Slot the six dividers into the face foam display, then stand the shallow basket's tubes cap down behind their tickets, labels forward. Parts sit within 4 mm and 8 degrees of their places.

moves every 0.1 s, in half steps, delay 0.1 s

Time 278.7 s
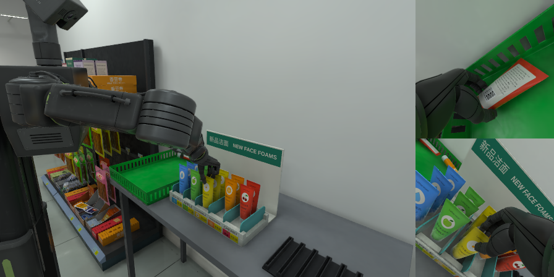C517 R502597439503600503565496576014t512525605i520551605m505552605r492536550l481535545e483524350 L464630584488599500464496407033t512484605i520438605m505439605r492467552l483467547e395556536

R496474495t500491499i500510500m500510500r500500503l500499502 L495472494
R486452495503496499500r500500503l501499503e498468489 L491448492r500500498l500500498
R474428499507490500500r500500502l501499502 L490422490
R458420508512482501500 L490400486498500499500
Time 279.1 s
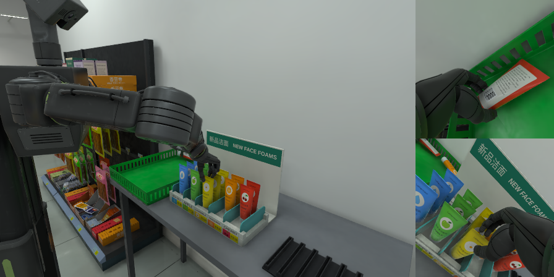C517 R501592439503600504564495577030t512518604i520560605m505561605r492535554l482533549e483519348 L463625584488599501464496407033t512484605i520438606m505439605r492467550l482467545e391552539

R443428519518472503500r500499501l500500501 L492388477497502498500r500499499l500499499
R433440529522464503500 L488396455489508495500
R430450534527460504500 L484418425479516488500
R427452535528460505500 L480442399471520482500
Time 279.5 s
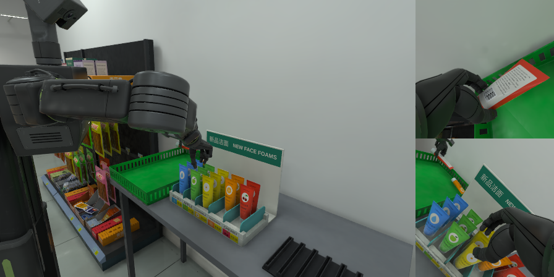C517 R491580443500599515550487585032t512517604i520561605m505562605r492534555l482533550e481516344 L462608579491600498461494408033t512484605i520438606m505439605r492466549l482466544e382545544

R426452536528460505500 L477458382468524480500r500499499l500499499
R426452536528460505500e501480506 L476466376465526480500
R428454537527460504500e504478515 L476470376463526479500
R426454536527460504500 L476470376463526479500
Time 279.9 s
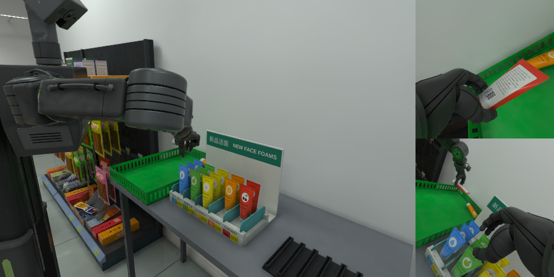C517 R480572449494596528532475591032t512517604i520561605m505562605r492534555l482533550e481514344 L459601561500599483450485415033t512484605i520438606m505439605r492465548l482465543e372540546

R426454536527458504500 L479470376464526478500r499499499
R428454537528458505500 L477470375464526478500
R428454537528460505500 L479472373463526479500
R434458535525464505500 L479472376463526479500
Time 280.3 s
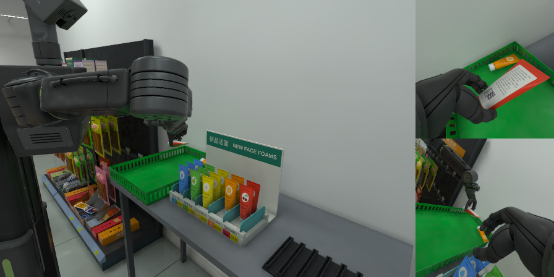C517 R467564457483590540510461592032t512517604i520561605m505562605r492534555l482533550e482510348 L456596540508593463435477428033t512484605i520438606m505439605r491464547l482465543e363534547

R443464529521468505500 L479472376463526479500
R459474520515476503500 L479472376463526477500
R476486510 L480472374463526477500
L480470374464526478500
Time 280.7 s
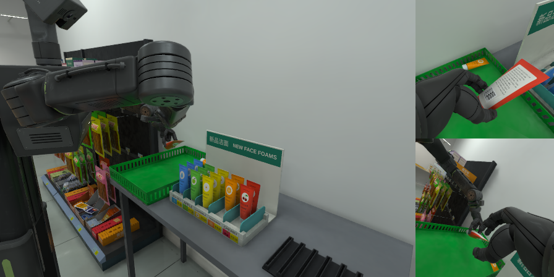C517 R457558463472584547493449586032t512517604i520561605m505562605r492534555l482533550e483504355 L453591518512582444422473444033t512484605i520438606m505439605r491464547l482465543e358529546

L480470374464526478500
L481472373464526478500
L482474375464524478500
L483476388468522480500
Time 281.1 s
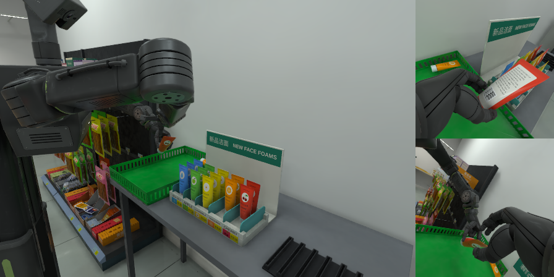C517 R456557463471583548492448585032t512517604i520561605m505562605r492534555l482533550e483504356 L449585494511565425410475465033t512484605i520438606m505439605r491464547l482465543e357530546

L487480410474518485500e517522500
L491486440482512490500e514516500
L496492468
hold
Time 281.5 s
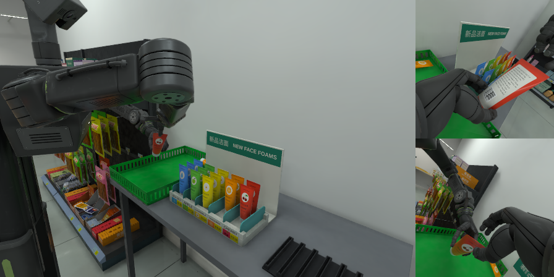C517 R456557463471583548492448585032t512517604i520561605m505562605r492534555l482533550e483504356 L447582480509553416405479477033t512484605i520438606m505439605r491464547l482465543e358533546

hold
hold
R491510503505498496500t501502500i500498500m501498500
R484524509510498492500t501504500i500496500m501495500
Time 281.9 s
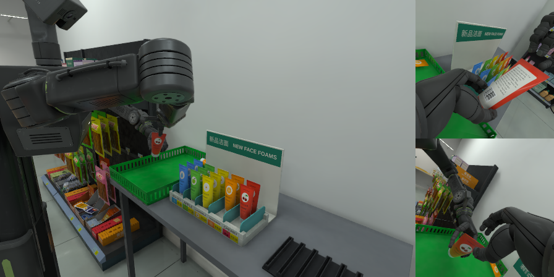C517 R456557463471583548492448585032t512517604i520561605m505562605r492534555l482533550e484505356 L447582479508552415405479478033t512484605i520438606m505439605r491464547l482465543e359533546

R483532515
R486532517t500504500i500496500m500495500
R490522510i500496500m500495500
R494512505t500503500i500496500m500495500
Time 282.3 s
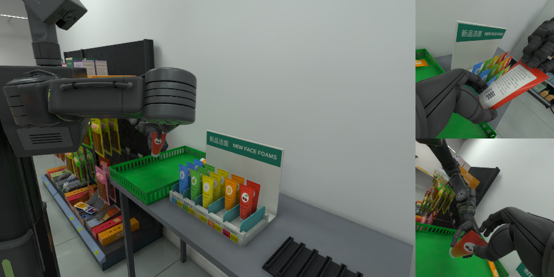C517 R454562466473582551489445583024t513521604i520557605m506557605r492534555l482533550e485516356 L447582479508552415405479478033t512484605i520438606m505439605r491464547l482465543e359533546

Ri500496500m500495500
Rt500503500i500496500m500495500
Rt500503500i500496500m500495500
Rt500503500i500496500m500495500
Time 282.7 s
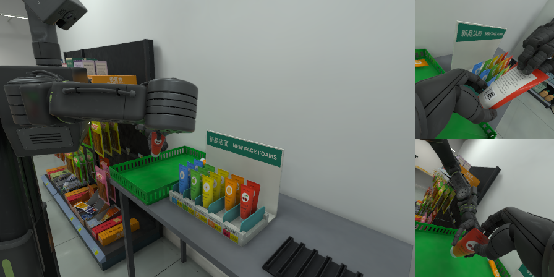C517 R453563467473582551489445583015t513523604i520552605m506550605r492534555l482533550e485519356 L447582479508552415405479478033t512484605i520438606m505439605r491464547l482465543e359533546

Rt500503500i500496500m500495500
Rt500503500i500496500m500495500
Rt500504500i500495500m500498500
Rt500499500i500495500m499500499 Lt503479494r500499500
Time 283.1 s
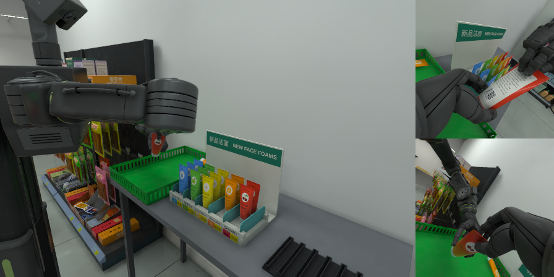C517 R453563467473582551489445583007t513526604i520547605m506545606r492534555l482533550e485519356 L447582479508552415405479478033t512484605i520438606m505439605r491464547l482465543e359533546

Rt500501500i500497500m499498499 Lt502489498i499506499m500505499
Rt500506498i499499499m499495498l500500499 Lt500500501i500501500m500501500r500501500
Rt501513496i498497498m500493497r500500498l500500498 L498496499t500501500i500499500m500499500r500501500
Rt501516495i498496498m500492497l501500498 L497496501t500501500i500498500m500498500
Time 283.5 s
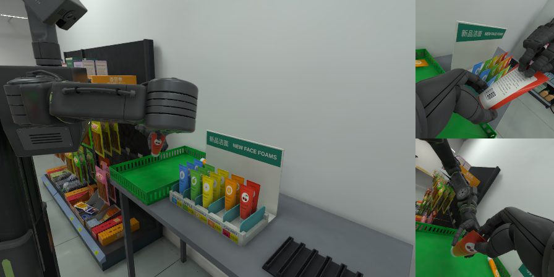C517 R453563467473582551489445583005t513526604i520544605m505544605r492534555l482533550e485519356 L447582479508552415405479478035t512486605i520438606m505439605r491464547l482465543e359533546

Rr500500497l501500498 L497492508t500501500i500497500m500497500
Ri499495498l501500498 L497484522t500502500i500497500m500497500
R502498494t500513496m498492496r500500498 L502480546504498501500t500503500i500496500m500496500r500500502l500501503
R506500487498504499500i499494497m498491495r500500498l500500498 L514484568512496504500i500498500r500501503
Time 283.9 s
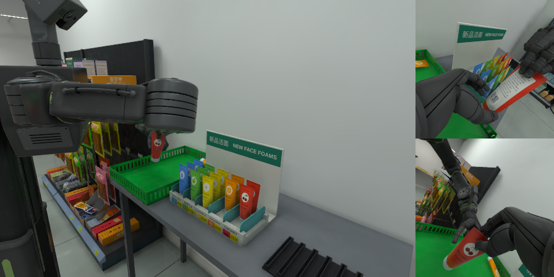C517 R453563467473582551489445583003t513529604i519545605m506544606r492534552l482533547e485519356 L447580480508552415405479478039t512487605i520435606m505436605r491465547l482465543e358531546

R521502473494510498500 L528498583523492506500t501501500r500501506l501501505
R538506453488518499500r500500498l500500498 L546518585531488507500l500500503
R558508433483526500500 L557532583539486510500r500500504l500500502
R573510417478534500500 L565540582542484510500l500500501
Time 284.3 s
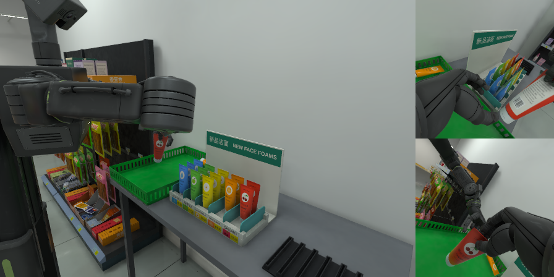C517 R457564463476584550493448585003t513528604i519545605m505543606r492533550l482533545e484518352 L451580494510561421406479472044t513489605i520433606m505433605r491466553l482466547e357528546

R582512406477538498500i499495498r500501498l500501499 L567544583544482511500r500500502l500500501
R586512401474540499500 L567546583544482511500
R587514400474540499500 L565546582545482512500l501500501
R588514401473540501500 L565546582545482512500
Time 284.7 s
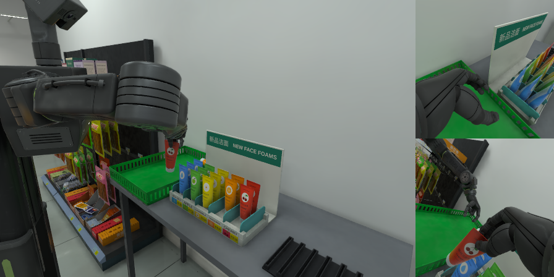C517 R471566448486590542512459591003t513528604i519545605m505543606r492534548l482534544e478512338 L463588509511579439411481459044t513489605i520433606m505433605r491466555l481466549e365536547

R588514401474540499500r500501499l500501499e458480444 L567546583545482512500
R590514402474540499500e457506439 L568546581545482512500l500501501
R588514401472542498500e460528443 L568548581545482512500
R590514399471542499500e464524453 L566548580546482510500
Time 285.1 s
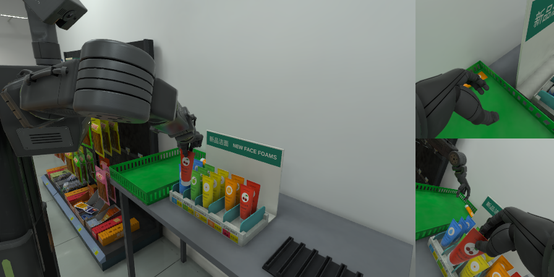C517 R487569431495595531534473590003t513528604i519545605m505543606r492535547l482535543e471508327 L474597524509592462417486446044t513489605i520433606m505433605r491466555l482467549e377544545

R591514400471540499500i499496499m499491495r499501500 L566546580546484510500
R592516403473540501500 L566548580546484510500
R590520419474538499500 L568548581545484509500e593526460
R589528442478532497500 L568550581546482510500
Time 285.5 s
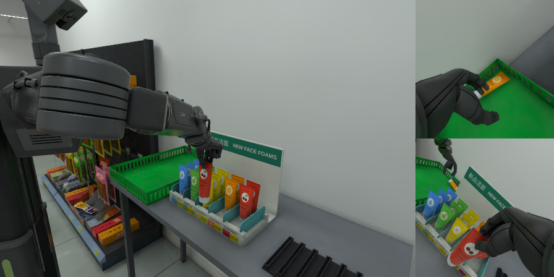C517 R503572414501599515555487583003t513528604i519545605m506543606r491536547l482535543e465511320 L486606540505599488423496436044t513489605i520433606m505433605r491466555l482467550e390550540

R583538475482524497500 L560544571542484510500
R576548509490516498500 L548534558533488508500
R568552532 L531522536524492504500
R556550546 L515510520
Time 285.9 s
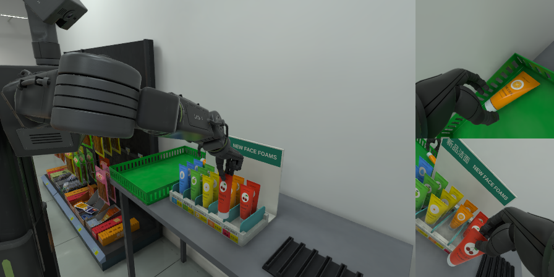C517 R518578407502600504567495574003t513528604i519545605m506543606r491536547l482535543e469511324 L496614553498599511429506429044t513489605i520433606m505433605r491466555l482467550e406554533

R541542543498502499500
R528530534
R516518523
hold
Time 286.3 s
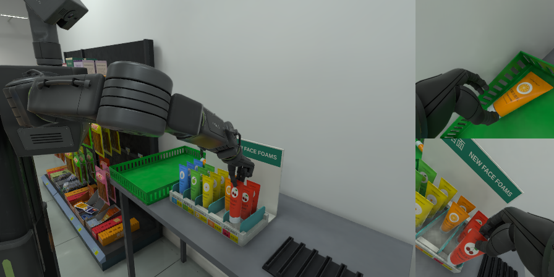C517 R527587414502600503569496572003t513528604i519545605m506543606r491536547l482535543e477514335 L498615556497599517431510429044t513489605i520433606m505433605r491466555l482467550e409555530

hold
hold
Rt499513496m498490494
hold
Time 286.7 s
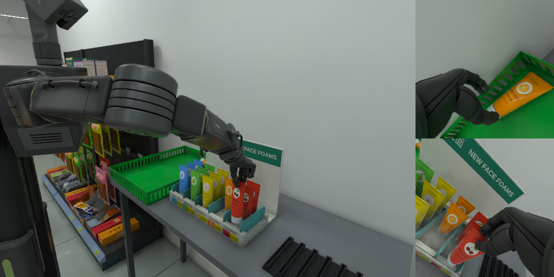C517 R528587415503600503569496572003t513528604i519545605m506543606r491536547l482535543e477514336 L498615556497598517431510429044t513489605i520433606m505433605r491466555l482467550e409555530

hold
Ri500496498m502494496
Rt499514495m503495497
L497500501
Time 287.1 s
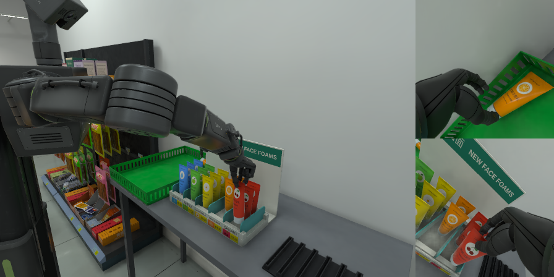C517 R528587415503600503569496572003t513528605i519545605m502541604r491536547l482535543e477514336 L498615556497598517431510429044t513489605i520433606m505433605r491466555l482467550e409555530

hold
Rt498513495i499497499m499492495
hold
hold
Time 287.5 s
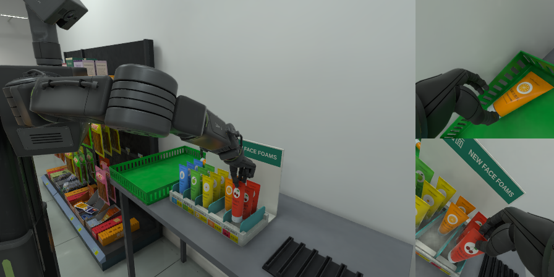C517 R528587415503600503569496572003t513528604i520545605m505543605r491536547l482535543e477514336 L498615556497598517431510429044t513489605i520433606m505433605r491466555l482467550e409555530

R501500503500494500500 L499506502502502497500
R503502507500490500500 L499516502506504495500
R505508511500486500500 L501532503508508491500
R505514511500486500500 L501540503511508491500
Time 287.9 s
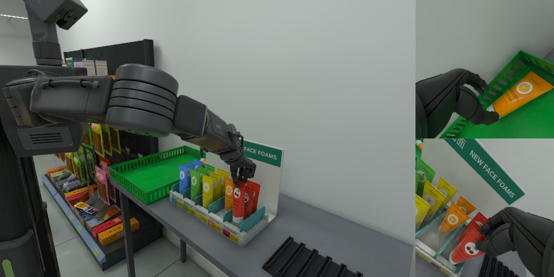C517 R528588416503600503567496574003t513528604i520545605m504542605r491536547l482535543e478514337 L498616556499598518430512430044t513489605i520433606m505433605r491466555l482467550e409555530

R502526508500488500500 L502538501508506491500
R501532506e508526513 L500530500
R499534502501496498500e506528509 L498518499
R497530501
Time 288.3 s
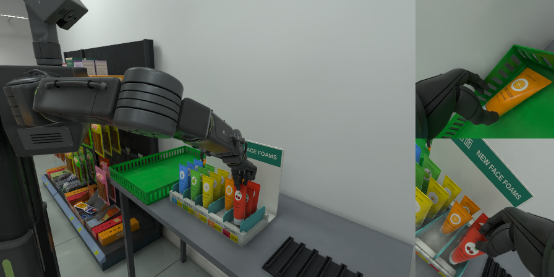C517 R529592417502600503561496579003t513528604i520545605m504542605r491536547l482535543e479517340 L499623557504597523428519433044t513489605i520433606m505433605r491466555l482467550e409559528

R496522499
R496514499
hold
hold
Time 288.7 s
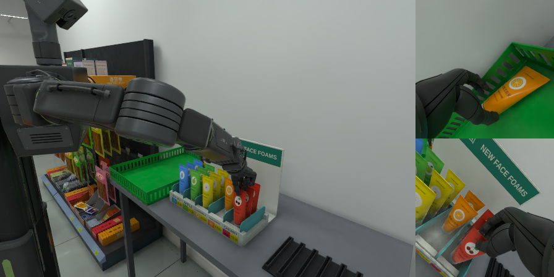C517 R529596417503600504561495579003t513528604i520545605m504542605r491536547l482535543e479519340 L499624557504597523428519433044t513489605i520433606m505433605r491466555l482467550e409559527

hold
R498500499
hold
L498502499
L498508499
L498512499
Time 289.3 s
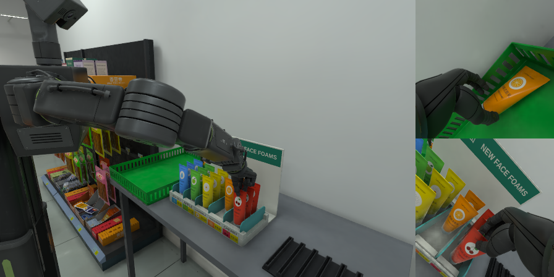C517 R529596417503600504561495579003t513528604i520545605m504542605r491536547l482535543e479519340 L499624557504597523428519433044t513489605i520433606m505433605r491466555l482467550e409559527

L497512501
L497512501
L497512501
L499514502
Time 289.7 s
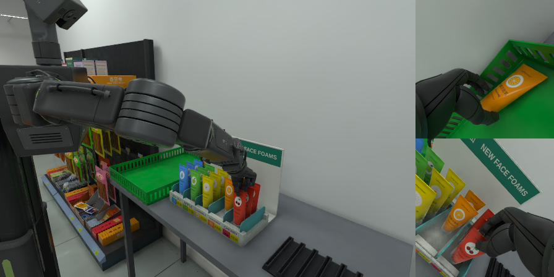C517 R529596417503600504561495579003t513528604i520545605m504542605r491536547l482535543e479519340 L499626557504597523428519433043t513489605i520433606m505433605r491466555l482467550e409560526

Ri499496499m500493497 L499514502
L500514500m500498501
hold
L498504499
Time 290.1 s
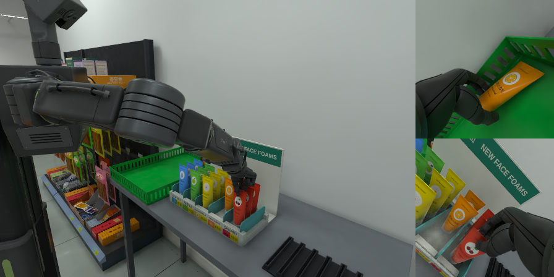C517 R529596417503600504561495579003t513529604i519545605m505543605r491536547l482535543e479519340 L499629557504597524428520433043t513489605i520433606m505433605r491466555l482467550e410561525

Lm500499500
Li499500500
R497500501
Lm500499499
